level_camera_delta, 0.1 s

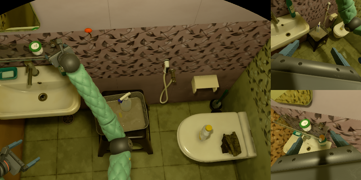R -384 1207 747, -51 57 64, 78 0 62, 95. L -477 1296 265, 47 64 61, 75 7 -65, 110. Camera 2414, 1 91 41, 100 -1 0

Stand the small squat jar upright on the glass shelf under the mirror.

done
